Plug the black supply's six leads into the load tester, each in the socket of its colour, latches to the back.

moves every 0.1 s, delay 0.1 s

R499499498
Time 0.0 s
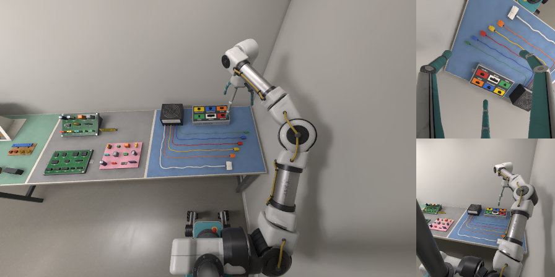C560 R533660396500600500400500499175t500404700i583548700m417548700e565603310

R499499491
R499499478
R499498464
R500498454e539484474
R500498449e538484472
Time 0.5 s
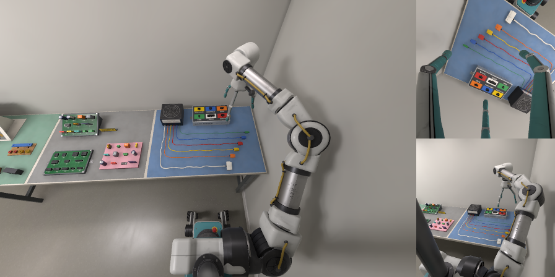C560 R533660388500600500400500499175t500404700i583548700m417548700e571601306

R500499448e535485471
R502501499500500500500
hold
hold
hold
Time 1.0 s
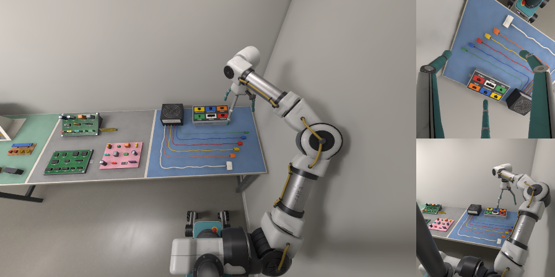C560 R534660385500600500400500499175t500404700i583548700m417548700e577598303

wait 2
B503506501
B508514501
B514524502
B520534503
B524542503
